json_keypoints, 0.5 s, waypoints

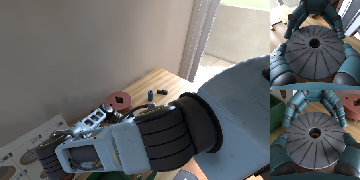R 298 115 88, 36 68 -64, 88 -47 0, 112, tips 19 -77 124, 19 77 124, -19 79 123, -19 -80 123. L 323 162 90, -39 -73 -56, -88 47 0, 112, tips 19 77 124, 19 -78 124, -19 -81 122, -19 79 123. Base. Camera -36 327 737, 69 -25 -68, -37 -93 -3
{"right": {"points": [255.3, 33.1, 164.8, 240.0, 145.8, 88.6, 356.6, 84.4, 88.4], "thumb": [18.6, -76.6, 124.2], "index": [18.6, 77.5, 124.3], "middle": [-18.6, 79.1, 123.2], "ring": [-18.6, -80.1, 122.7]}, "left": {"points": [369.6, 249.8, 157.3, 264.6, 193.4, 90.0, 380.7, 131.3, 89.8], "thumb": [18.6, 77.3, 124.0], "index": [18.6, -77.5, 124.3], "middle": [-18.6, -81.1, 122.1], "ring": [-18.6, 79.5, 122.9]}, "base": [0.0, 0.0, 0.000]}

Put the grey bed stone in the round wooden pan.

{"right": {"points": [257.0, 37.9, 129.6, 242.5, 151.1, 54.0, 358.7, 89.3, 53.8], "thumb": [18.6, -76.8, 124.1], "index": [18.6, 77.3, 123.8], "middle": [-18.6, 33.1, 135.2], "ring": [-18.6, -33.1, 134.7]}, "left": {"points": [366.1, 242.6, 120.7, 261.0, 185.6, 54.0, 377.2, 123.6, 54.0], "thumb": [18.6, 77.9, 124.6], "index": [18.6, -77.8, 124.2], "middle": [-18.6, -33.0, 135.1], "ring": [-18.6, 33.4, 134.9]}}
